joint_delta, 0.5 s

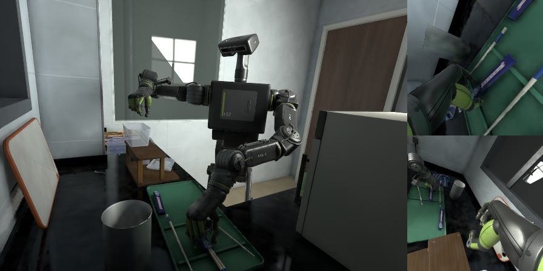R joints 92 117 -74 140 88 -53 28, 329 -374 1082, 23 14 -96, 97 1 24, 19, tips 17 23 107, 17 71 108, 6 44 74, -10 41 66, -22 39 60. L joints 64 -3 -68 45 44 -51 -15, 641 -55 823, 24 26 -93, -56 83 9, 19, tips 15 -23 124, 16 -71 125, 6 -43 74, -10 -40 66, -22 -39 60. Torso joints 421. Base. Camera 1095 -13 1214, -96 -14 -23, -16 98 7

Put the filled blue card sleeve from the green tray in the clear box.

R500499499499499501500501t500500500i500500500m500500500r500500500l500500500 L506501475491521518500500t500500500i500500500m500500500r500500500l500500500 B500500500
